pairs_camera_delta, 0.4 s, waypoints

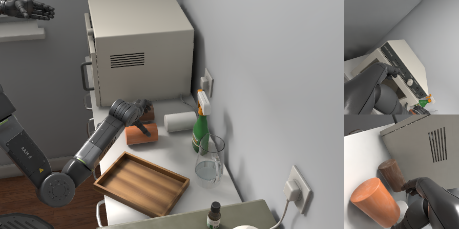R -97 30 1472, 46 53 72, -22 -71 67, 93, tips 15 -7 124, 21 100 125, 4 102 125, -12 102 122, -28 102 104. L -508 -389 1552, 78 46 -42, -59 36 -72, 96, tips 15 12 123, 21 -106 124, 4 -106 125, -13 -107 122, -28 -104 102. Camera 1027, 3 -78 -62

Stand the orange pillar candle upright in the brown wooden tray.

R: position x=+7 y=+31 z=+27 rotation rx=+0.5 ry=-0.2 rz=-0.4 grip=-6 thumb thumb_x=+0 thumb_y=+5 thumb_z=+1 index index_x=+0 index_y=-3 index_z=+0 middle middle_x=+0 middle_y=-2 middle_z=+0 ring ring_x=+0 ring_y=-4 ring_z=+0 little little_x=+0 little_y=-4 little_z=+2 | L: position x=+0 y=+0 z=+0
